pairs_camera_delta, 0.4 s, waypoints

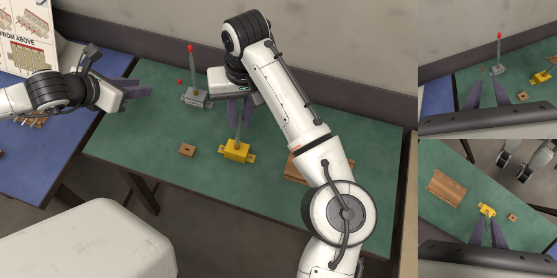R 69 -42 730, 4 49 87, -99 10 -1, 20. L -170 -129 792, 44 -17 88, 81 50 -31, 32. Camera 797, -4 -48 -87

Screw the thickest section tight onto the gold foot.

R: position x=+0 y=+0 z=+0 grip=-6 | L: position x=+0 y=+0 z=+0
